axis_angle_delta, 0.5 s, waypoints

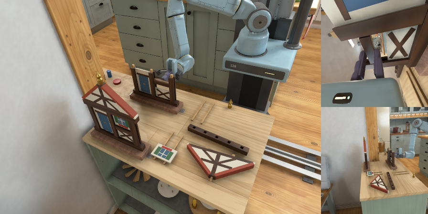R 545 -250 125, 100 0 0, 0 0 -100, 19. Base. Camera 1226 211 716, -60 -44 -67, -52 85 -9

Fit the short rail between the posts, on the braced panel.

position: 0.0 0.0 -2.8; rotation: -0.74 0.65 0.17 0.1; gripper: 0.0
